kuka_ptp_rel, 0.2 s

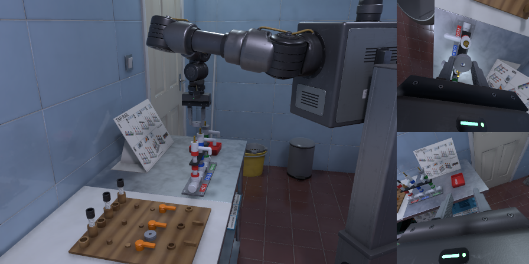R joints 81 54 -123 105 20 -7 -104, 604 -215 294, 66 67 -35, 71 -70 0, 48. L joints 103 45 -115 105 -73 5 115, 504 342 295, -1 0 -100, 56 83 0, 40. Torso joints 931. Camera -646 788 682, 88 -35 -33, -37 -93 -1

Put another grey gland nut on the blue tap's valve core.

R: PTP_REL {A1 0.00, A2 0.09, A3 -0.02, A4 0.12, A5 0.04, A6 -0.02, A7 -0.08}
L: PTP_REL {A1 -2.99, A2 -5.26, A3 1.75, A4 -8.17, A5 0.12, A6 0.54, A7 10.67}
L: GRIP(30.0)
